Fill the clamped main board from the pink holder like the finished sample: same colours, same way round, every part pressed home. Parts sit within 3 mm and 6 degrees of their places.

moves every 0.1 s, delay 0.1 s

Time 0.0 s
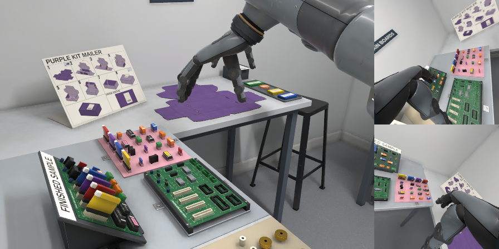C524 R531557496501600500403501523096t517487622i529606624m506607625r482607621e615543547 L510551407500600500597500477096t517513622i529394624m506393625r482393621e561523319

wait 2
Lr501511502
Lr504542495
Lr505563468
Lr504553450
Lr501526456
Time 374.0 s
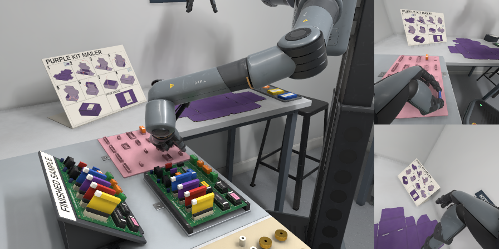C524 R512525615501600500404501528096t517487622i529606623m506607625r482607621e598511661 L488611464551579534568488427005t517470623i525440625m506456567r487459560e557533421

L500502500
L500502500
L500502500
hold
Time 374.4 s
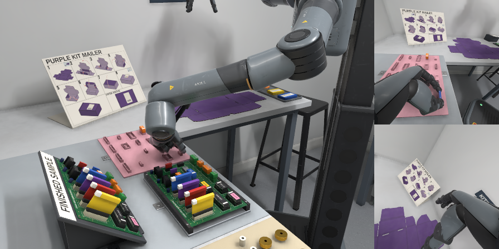C524 R512525615501600500404501528096t517487622i529606623m506607625r482607621e598511661 L488612464551579534568488428005t517470623i525440625m506456567r487459560e557534421

L501501501
L501501501
L500501500
hold
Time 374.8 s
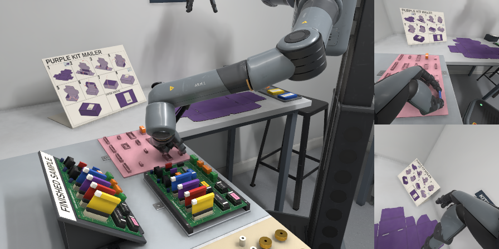C524 R512525615501600500404501528096t517487622i529606623m506607625r482607621e598511661 L488613464551579534568488427005t517470623i525440625m506456567r487459560e557534421

hold
Lt500496499i500505498m500500501
hold
hold
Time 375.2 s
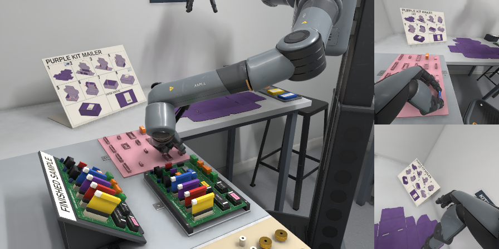C524 R512525615501600500404501528096t517487622i529606623m506607625r482607621e598511661 L488613464551579534568488427005t516470623i525440625m506456567r487459560e557534422

L500501500
L500502500
L500502500
hold
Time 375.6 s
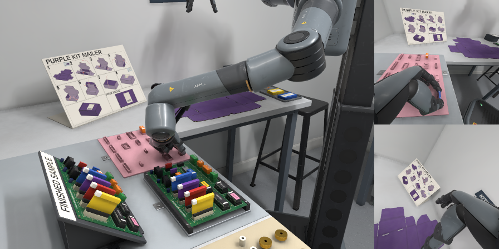C524 R512525615501600500404501528096t517487622i529606623m506607625r482607621e598511661 L488613464551579534568488427005t516470623i525440625m506456568r487459560e557534422

L500501500
hold
hold
hold
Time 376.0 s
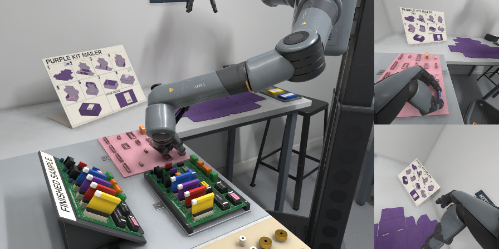C524 R512525615501600500404501528096t517487622i529606623m506607625r482607621e598511661 L488614464551579534568488427005t516470623i525440625m506456568r487459560e557535422

Lt501498500i500502500
Lt500499500i500501500
Lt500501500i500499500
Lt500502500i500498500
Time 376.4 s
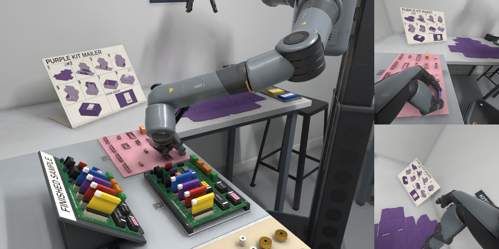C524 R512525615501600500404501528096t517487622i529606623m506607625r482607621e598511661 L488614464551579534568488428006t516471624i525440625m506456568r487459560e557535422

Lt500503500i500498500
Lt500503500i500497500
Li500496500m500500502r500500502
Lt501501500i501496500m500500504r500501504
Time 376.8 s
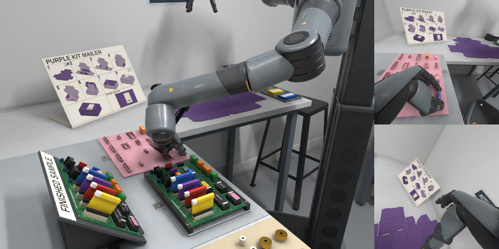C524 R512525615501600500404501528096t517487622i529606623m506607625r482607621e598511661 L488614464551579534568488428011t516474624i525437625m506456568r487459560e557535422

Lm500500505r500501505
Lm500500504r500500504
Li500499500m500500503r500500503
hold
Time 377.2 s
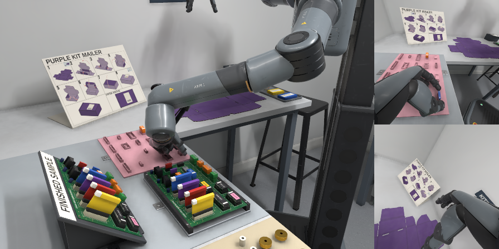C524 R512525615501600500404501528096t517487622i529606623m506607625r482607621e598511661 L488614464551579534568488428013t516474624i525433625m506456574r487460565e557535422

hold
L500497499
L499495499
L499492499
L499491499
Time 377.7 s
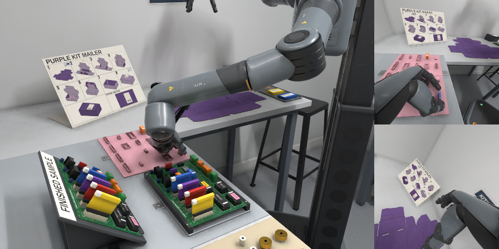C524 R512525615501600500404501528096t517487622i529606623m506607625r482607621e598511661 L487612464551579534568488428013t516474624i525433625m506456574r487460566e557534422

L498490499
L498490499
L498492499
L499495499
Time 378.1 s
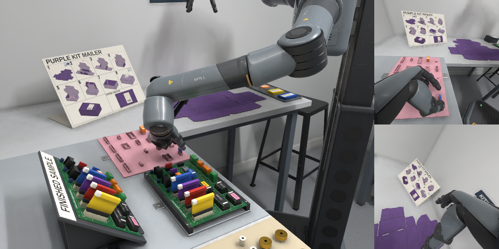C524 R512525615501600500404501528096t517487622i529606623m506607625r482607621e598511661 L487608463551579534568488427013t516474624i525433625m506456574r487460566e557532421

hold
hold
hold
L500496501500504502500t500494500i499505500
L500493501499509504500
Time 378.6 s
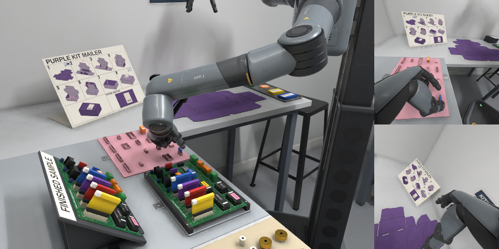C524 R512525615501600500404501528096t517487622i529606623m506607625r482607621e598511661 L487607463551579534568488427013t516474624i525433625m506456574r487460566e557531420

L501493502497517508500i499506500
L502496503497524511500t501497499i500504499
L502498504498529514500t501493498i499507498m500500498r500500498
L502499503499532516500t500499500i500501500m500500501r500500501e492499504
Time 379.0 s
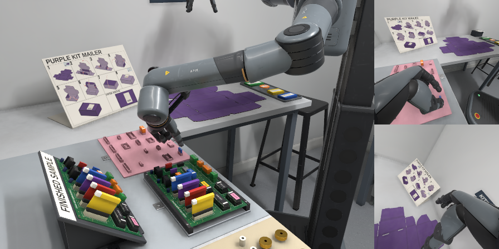C524 R512525615501600500404501528096t517487622i529606623m506607625r482607621e598511661 L487605463549584522554491417005t517469624i525438625m506456574r487460566e555531421

L503499502501533516500i500499501r500500501
L503499502503532516500
L504500502505532515500
L503500500507532515500
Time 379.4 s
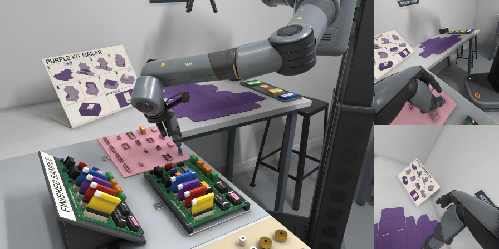C524 R512525615501600500404501528096t517487622i529606623m506607625r482607621e598511661 L487605464530595501506499400002t517467623i525440625m506457575r487460567e552532423

L502501500508529513500
L502501500508525510500
L502501500505518506500
L501502500503511504500
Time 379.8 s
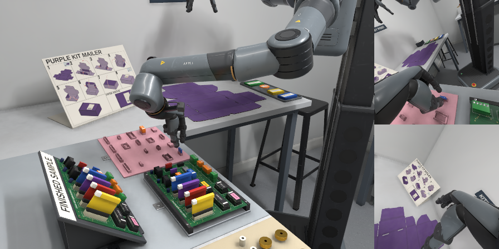C524 R512525615501600500404501528096t517487622i529606623m506607625r482607621e598511661 L488606464511599502464506407003t517467623i525440625m506457575r487460567e551534424

L501504500502506502500
L501504499
hold
L500502500499500500500
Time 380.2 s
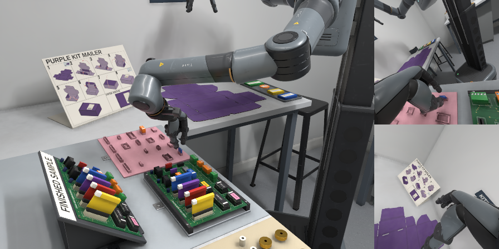C524 R512525615501600500404501528096t517487622i529606623m506607625r482607621e598511661 L488607464508600504453508412003t517467623i525440625m506457575r487460567e551535425

hold
hold
hold
hold
Le506513503
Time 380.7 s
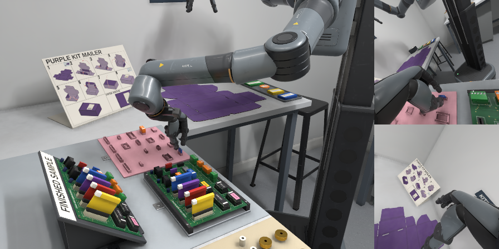C524 R512525615501600500404501528096t517487622i529606623m506607625r482607621e598511661 L488608464508600504453507412003t517467623i525440625m506457575r487460567e551536425

Le510524507
L501501501e510527509
Le508526511
Le507524512
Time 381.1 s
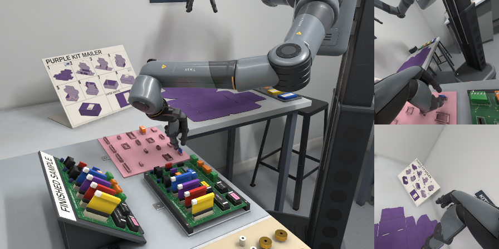C524 R512525615501600500404501528096t517487622i529606623m506607625r482607621e598511661 L488608464508600504453507412003t517467623i525440625m506457575r487460567e553543428

hold
L500500500500500500500
hold
hold
L502506502500498500500
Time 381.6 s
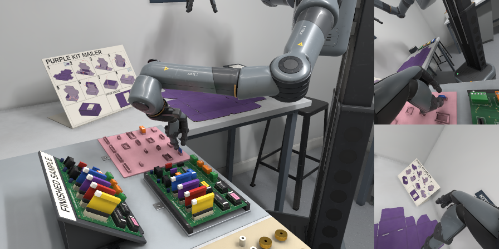C524 R512525615501600500404501528096t517487622i529606623m506607625r482607621e598511661 L488608464508600504453507412003t517467623i525440625m506456575r487460567e555549431

L503512504500497501500
L503512503
L501507501
L500504500
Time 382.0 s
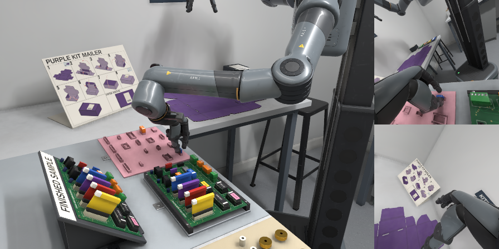C524 R512525615501600500404501528096t517487622i529606623m506607625r482607621e598511661 L489611465507600504455507411003t517467623i525440625m506457575r487460567e556551431

hold
L500501500
L500501500
hold
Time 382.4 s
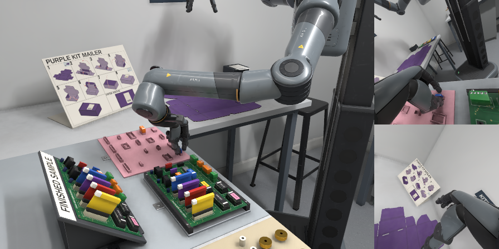C524 R512525615501600500404501528096t517487622i529606623m506607625r482607621e598511661 L489613465507600504455507411003t517467623i525440625m506456575r487460567e556551431

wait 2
Lt500495500i499506500
hold
Lt500495500i499507499
Lt500495500i499506499
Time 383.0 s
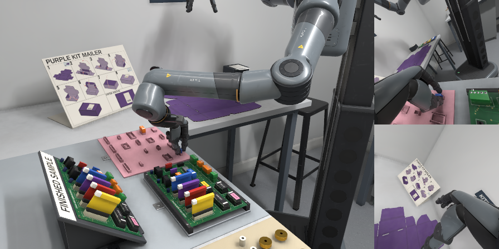C524 R512525615501600500404501528096t517487622i529606623m506607625r482607621e598511661 L489613465507600504455507411000t517464624i524444626m506456575r487460567e556551432

L500495500500498500500t501498499i500504499m500500499
L500486499500496500500t501495498i500506498m500500497r500500497
L501481494500489500500
L502482486500478500500t501493498i500506498m500500497r500500497
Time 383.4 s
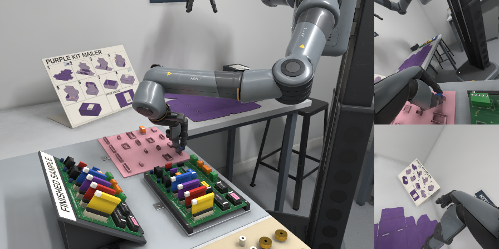C524 R512525615501600500404501528096t517487622i529606623m506607625r482607621e598511661 L489610465507600504458507410000t517463624i524447625m506456574r487460566e557551430

L502486481500468500500m500500497r500500497
L502490478500463500500m500500497r500500497
L502493477500461501500t501493498i499507497m500500497r500500497e544502490
L502496478500461501500t501492498i499508497m500500497r500500497e545504494
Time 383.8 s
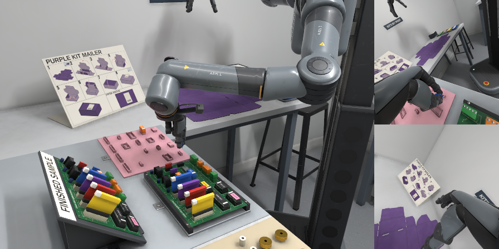C524 R512525615501600500404501528096t517487622i529606623m506607625r482607621e598511661 L489604458505600506499507400000t516462623i524448625m506456570r487460562e570548424

L502497478500460500500t501491498i499509497m500500497
L502499478500461500500t502490497m500500497r500499498
L502500479500462500500t502489497i499511496m500500497r500499498
L502502480500462500500
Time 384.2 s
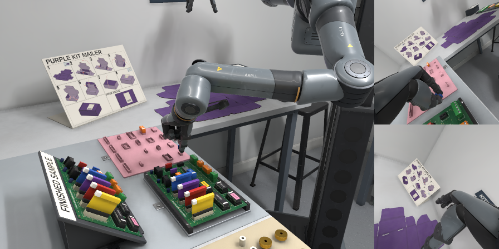C524 R512525615501600500404501528096t517487622i529606623m506607625r482607621e598511661 L490602449500600508554507416000t516462623i524448625m506456567r487460559e589550422

L502504483500468501500m500499498r500499498
L501506489500478501500t503489496
L500506495500488500500
L500507499t503493498i499507497r500499500
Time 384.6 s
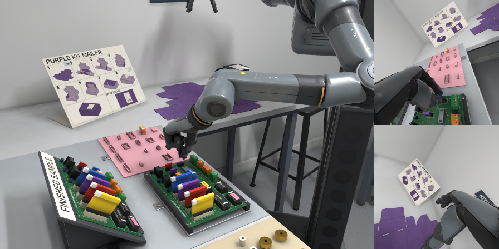C524 R512525615501600500404501528096t517487622i529606623m506607625r482607621e598511661 L491604441495600508585508448000t515462624i524449625m506456564r487458557e601551425

L500506500500499500500t503496499i500504498m500500501
L500504501m500500502r500500502
L500502501m500500503
Lr500501502
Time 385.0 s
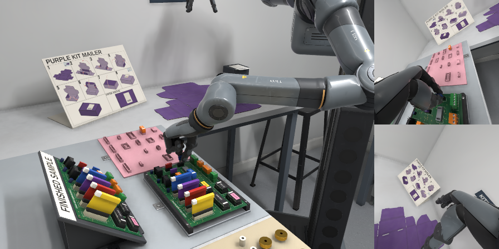C524 R512525615501600500404501528096t517487622i529606623m506607625r482607621e598511661 L490606441495600508587508452000t516462624i524448625m506455565r486457557e602553426

hold
hold
L500501499499501499500t501492498i499508497
L499502499498502499500i499509497m500500499r500499499
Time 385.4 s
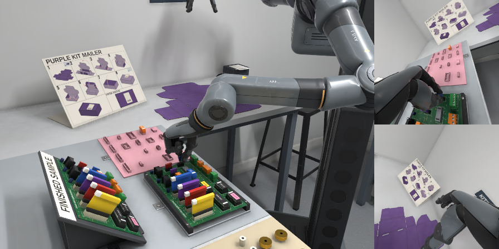C524 R512525615501600500404501528096t517487622i529606623m506607625r482607621e598511661 L490606441495600508587508452000t517462624i524448625m506455567r487458559e602553426

Lt502491497m500500498r500499498
L499502500m500500497
L499502500
Lr500500499
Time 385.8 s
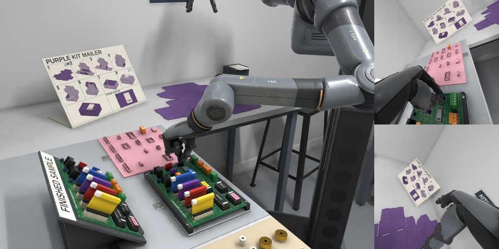C524 R512525615501600500404501528096t517487622i529606623m506607625r482607621e598511661 L490607441496600506587507450000t516461623i524448625m506455564r486457557e600552425

L499502500i499510496
L499503500t503489497i499512495
L499503499t503487496i499513494
L499503499t504485495i499514494
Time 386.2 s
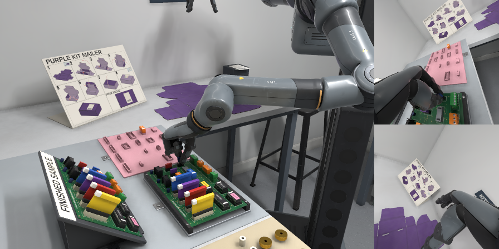C524 R512525615501600500404501528096t517487622i529606623m506607625r482607621e598511661 L490607441496600506587507451000t516462623i524449625m506455564r486457557e600553425

L499503500t504483494i499516493
Lt504482493i499517492
hold
hold
L499503499
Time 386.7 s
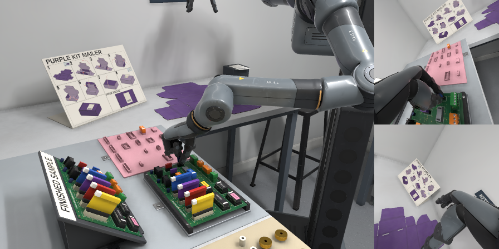C524 R512525615501600500404501528096t517487622i529606623m506607625r482607621e598511661 L489607441496600506587507451000t515461623i524449625m506455564r486457556e600553425

L499504499
L498505499
L498506498
L498506498
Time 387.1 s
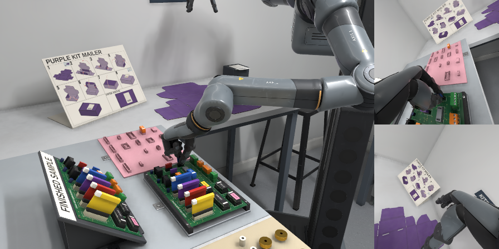C524 R512525615501600500404501528096t517487622i529606623m506607625r482607621e598511661 L489607441496600506587507451000t515461623i524450625m506455564r486457556e599553425

L499506499
L502506500
L504506502
L504506502
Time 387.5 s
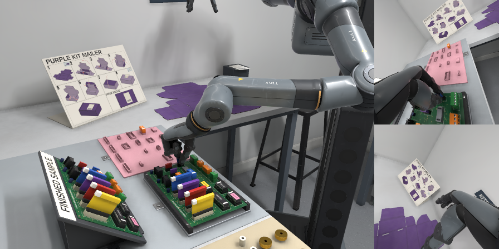C524 R512525615501600500404501528096t517487622i529606623m506607625r482607621e598511661 L489608441496600506587507451000t515461623i524449625m506455564r486457556e600553425

L502506501
L499506499
L496505497
L496505497
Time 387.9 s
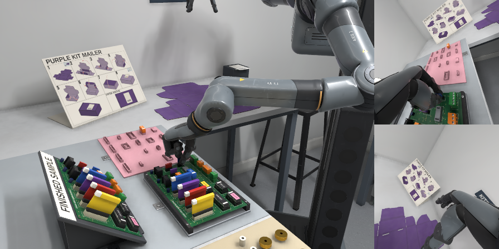C524 R512525615501600500404501528096t517487622i529606623m506607625r482607621e598511661 L490608441496600506587507451000t515461623i524449625m506455564r486457556e600553426

L497506498
L500506499
L503505501
hold
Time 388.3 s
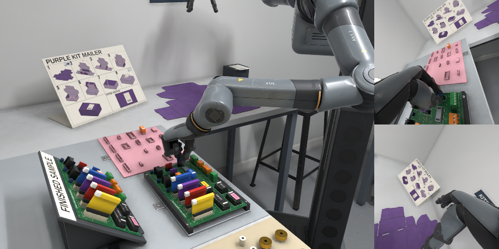C524 R512525615501600500404501528096t517487622i529606623m506607625r482607621e598511661 L489608441496600506587507450000t515461623i524449625m506455564r486457556e599553425

Lt507483494i499517492
L501504500
L500502499
hold
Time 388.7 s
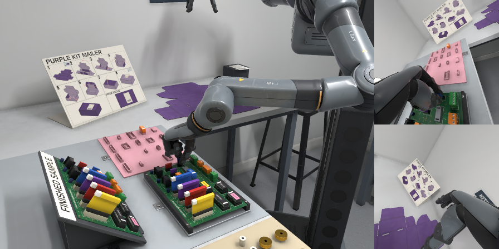C524 R512525615501600500404501528096t517487622i529606623m506607625r482607621e598511661 L490608441496600506587507451000t515461623i524449625m506455564r486457556e600553425

L500501500
hold
L500501500
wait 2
L499503499
L497505499
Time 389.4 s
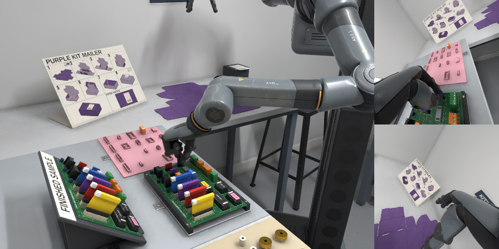C524 R512525615501600500404501528096t517487622i529606623m506607625r482607621e598511661 L489608441496600506587507451000t516461623i524449625m506455564r486457556e600553425

L497506498
L497507498
hold
L498507498
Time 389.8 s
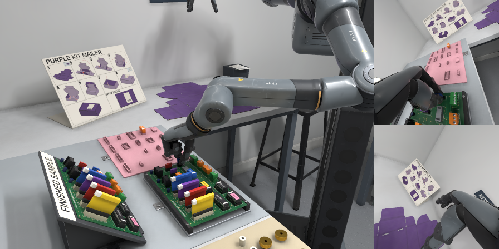C524 R512525615501600500404501528096t517487622i529606623m506607625r482607621e598511661 L489608441496600506587507451000t516461623i524449625m506455564r486457556e599553425

L502507500
L505507502
hold
hold
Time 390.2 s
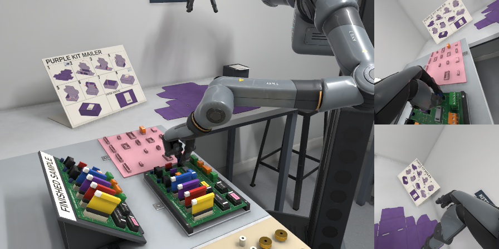C524 R512525615501600500404501528096t517487622i529606623m506607625r482607621e598511661 L490608441495600506587507451000t516461623i524449625m506455564r486457556e600553426

L499506499
L496506498
hold
hold
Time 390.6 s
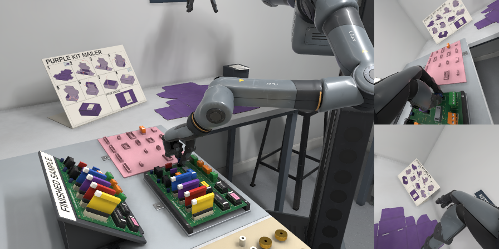C524 R512525615501600500404501528096t517487622i529606623m506607625r482607621e598511661 L490608441496600506587507451000t516461623i524449625m506455564r486457556e599553426

L499504499
L500502499
L500501499
hold
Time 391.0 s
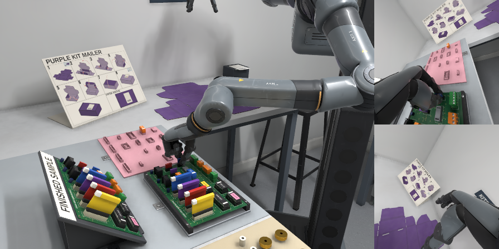C524 R512525615501600500404501528096t517487622i529606623m506607625r482607621e598511661 L490608441496600506587507450000t516461623i524449625m506455564r486457556e600553425

hold
L499500500
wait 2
L501502500t505487496i499513494m500500499
L502504501t506485495i499515493
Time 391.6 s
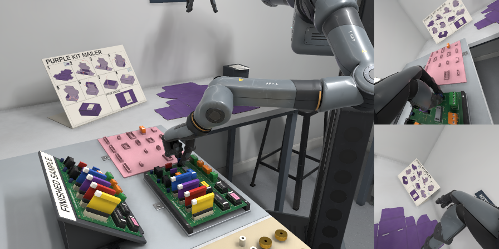C524 R512525615501600500404501528096t517487622i529606623m506607625r482607621e598511661 L490608441496600506587506450000t516461623i524449625m506455564r486457556e600553425

L503505502t506483494i499517492
L503506502t506482493i499518491
L503507501
L502507501
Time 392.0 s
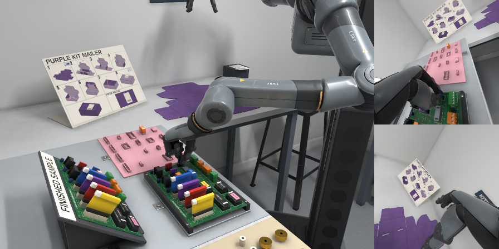C524 R512525615501600500404501528096t517487622i529606623m506607625r482607621e598511661 L490609441495600506587507451000t516461623i524449625m506455563r486457556e600553426

L499507499
L496507498
L496507497
L497507498
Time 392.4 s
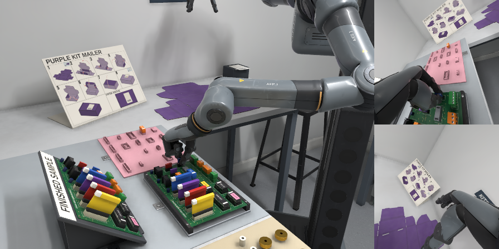C524 R512525615501600500404501528096t517487622i529606623m506607625r482607621e598511661 L490609441495600506587507451000t516461623i524449625m506455563r486457556e600553426

L500507499
L502506500
hold
hold
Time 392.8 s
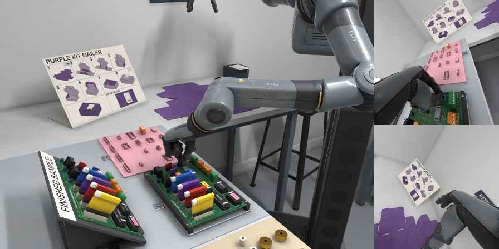C524 R512525615501600500404501528096t517487622i529606623m506607625r482607621e598511661 L490609441495600506587507451000t516461623i524449624m506455563r486457556e600553426

L500504500
L500503500
L500502499
L500501499
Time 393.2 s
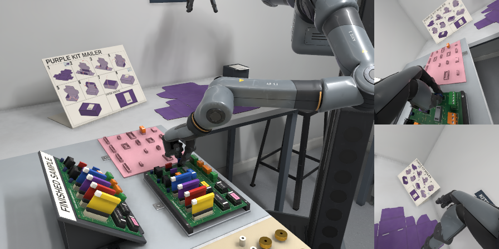C524 R512525615501600500404501528096t517487622i529606623m506607625r482607621e598511661 L490609441496600506587507451000t516461623i524449624m506455563r486457556e600553426

L500501500
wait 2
Lt503491497i499509496
Lt500501500i500501500
Li500499500
Lt500502500i500499500
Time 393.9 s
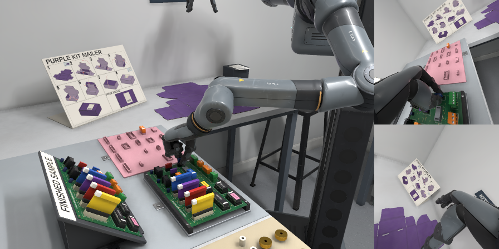C524 R512525615501600500404501528096t517487622i529606623m506607625r482607621e598511661 L490608441496600506587507451000t515462623i524448625m506455563r486457556e600553425

Li500498500
Lt500502500i500497500
Lt501507500i501491499m500501504r500501504
Lt502508500i501491499m500500506r500502506
